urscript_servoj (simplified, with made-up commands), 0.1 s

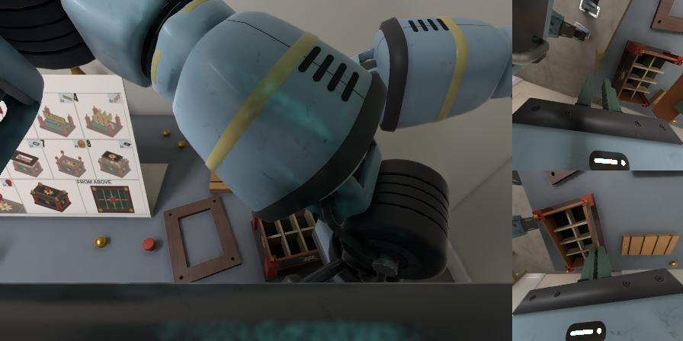R joints 112 26 -107 109 -81 76 -23, 392 -82 152, 0 0 -100, 98 22 0, 3. L joints 126 -13 -105 113 -71 61 41, 192 -109 159, 1 0 -100, 97 24 1, 17. Torso joints 515. Base. Head 0 50. Camera 92 0 541, 64 0 -76, 0 -100 0
right: servoj([1.9621, 0.4495, -1.8729, 1.8990, -1.4119, 1.3227, -0.3930])
right: rq_move(247)
left: servoj([2.2053, -0.2294, -1.8287, 1.9674, -1.2329, 1.0730, 0.7145])
left: rq_move(215)
set_torso([0.515])
set_base([0.000, 0.000, 0.0000])
set_head([-0.0004, 0.8710])

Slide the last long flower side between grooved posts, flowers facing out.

right: servoj([1.9528, 0.4498, -1.8772, 1.9000, -1.4181, 1.3173, -0.3987])
right: rq_move(254)
set_base([0.000, 0.000, -0.0001])
set_head([0.0025, 0.8696])
